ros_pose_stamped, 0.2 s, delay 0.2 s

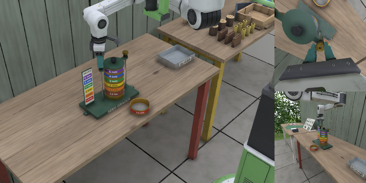R 717 240 260, 0 0 -100, -72 69 0, 29. Base. Camera -408 1129 1201, 55 -56 -62, -71 -71 1
pose: {position: {x: 0.7171, y: 0.2397, z: 0.2596}, orientation: {x: -0.393, y: 0.919, z: -0.002, w: 0.000}}
gripper: {position: 0.0287}
base: {forward: 0.0000, left: 0.0000, turn_left: 0.000}

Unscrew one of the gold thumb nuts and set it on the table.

pose: {position: {x: 0.7159, y: 0.2398, z: 0.2592}, orientation: {x: -0.403, y: 0.915, z: -0.001, w: 0.000}}
gripper: {position: 0.0395}
base: {forward: 0.0002, left: -0.0002, turn_left: 0.000}
